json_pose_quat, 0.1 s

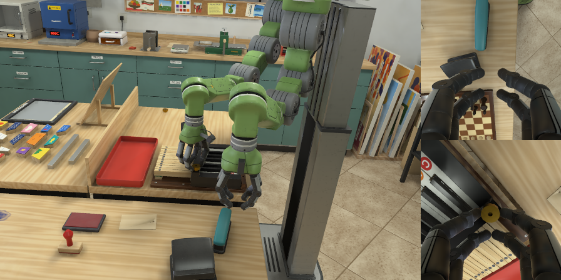R 393 280 88, 0 0 -100, 66 75 0, 26, tips 19 -21 147, 18 21 147, -18 8 143, -18 -8 143. L 264 585 172, 0 0 -100, -100 10 0, 18, tips 19 17 147, 18 -17 146, -18 -17 146, -18 17 146. Base. Camera 345 1278 677, -1 -90 -45, -100 -2 6
{"right": {"position": [0.393, 0.280, 0.088], "rotation": [0.001, 0.354, 0.935, -0.002], "gripper": 0.026, "thumb": [0.019, -0.021, 0.147], "index": [0.018, 0.021, 0.147], "middle": [-0.018, 0.008, 0.143], "ring": [-0.018, -0.008, 0.143]}, "left": {"position": [0.264, 0.585, 0.172], "rotation": [0.001, 0.672, -0.740, 0.000], "gripper": 0.018, "thumb": [0.019, 0.017, 0.147], "index": [0.018, -0.017, 0.146], "middle": [-0.018, -0.017, 0.146], "ring": [-0.018, 0.017, 0.146]}, "base": [0.000, 0.000, 0.000]}

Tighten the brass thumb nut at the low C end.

{"right": {"position": [0.397, 0.287, 0.087], "rotation": [0.002, 0.110, 0.994, -0.002], "gripper": 0.031, "thumb": [0.019, -0.025, 0.147], "index": [0.018, 0.026, 0.147], "middle": [-0.018, 0.016, 0.144], "ring": [-0.018, -0.015, 0.144]}, "left": {"thumb": [0.019, 0.018, 0.146], "index": [0.018, -0.018, 0.146], "ring": [-0.018, 0.018, 0.146]}}
